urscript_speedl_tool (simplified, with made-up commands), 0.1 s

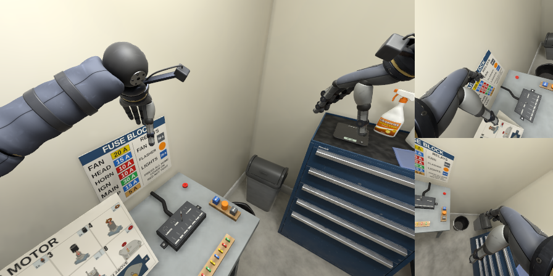R 309 210 398, 0 100 0, -32 0 95, 96, tips 15 -12 123, 21 106 124, 4 106 125, -13 107 122, -28 104 102. L -161 270 448, 0 100 0, 32 0 -95, 96, tips 15 12 123, 21 -106 124, 4 -106 125, -13 -107 122, -28 -104 102. Base. Head -19 34. Camera 749, 0 55 83, 100 0 0

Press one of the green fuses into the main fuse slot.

right: speedl(in_tool([0.008, 0.008, 0.001, 0.00, 0.00, 0.00]), a=5)
right: rq_move(0)
right: set_thumb([0.000, 0.000, 0.000])
right: set_index([0.000, 0.000, 0.000])
right: set_middle([0.000, 0.000, 0.000])
right: set_ring([0.000, 0.000, 0.000])
right: set_little([0.000, 0.000, 0.000])
left: speedl(in_tool([-0.008, -0.002, 0.000, 0.00, 0.00, 0.00]), a=5)
left: rq_move(0)
left: set_thumb([0.000, 0.000, 0.000])
left: set_index([0.000, 0.000, 0.000])
left: set_middle([0.000, 0.000, 0.000])
left: set_ring([0.000, 0.000, 0.000])
left: set_little([0.000, 0.000, 0.000])
set_base([-0.004, 0.000, 0.01])
set_head([0.00, 0.00])
